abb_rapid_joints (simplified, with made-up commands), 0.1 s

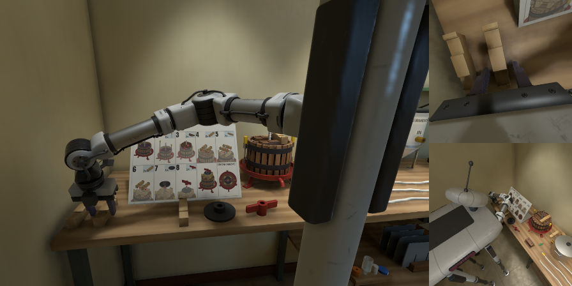R joints -22 91 -109 79 -102 78 114, 605 502 30, 30 -4 -95, -16 -99 -1, 49. Torso joints 677. Base. Camera -17 314 407, 93 -26 -26, -27 -96 1
MoveAbsJ [-22.2,91.1,-108.9,78.6,-102.4,77.8,113.7], v10, fine, tool0;
g_MoveTo 49.4;
Set_torso [677.4];
Set_base [0.0,0.0,0.0];

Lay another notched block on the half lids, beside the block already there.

g_MoveTo 9.4;
